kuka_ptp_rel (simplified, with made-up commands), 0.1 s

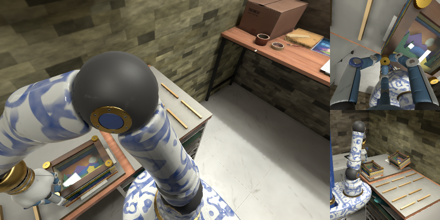R joints -25 12 29 116 -7 53 151, 301 295 114, 1 0 -100, -7 -100 -1, 22, tips 0 -19 147, 16 9 147, -17 9 147. Torso joints 543. Base. Camera 0 103 663, 50 -40 -77, -63 -78 0

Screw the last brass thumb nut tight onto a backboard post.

PTP_REL {A1 0.09, A2 -0.38, A3 0.03, A4 -0.14, A5 0.26, A6 0.45, A7 -0.23}
GRIP(24.5)
SET_thumb({thumb_x 0.0, thumb_y -1.2, thumb_z 0.1})
SET_index({index_x 1.6, index_y 0.8, index_z 0.3})
SET_middle({middle_x -1.6, middle_y 1.1, middle_z 0.4})
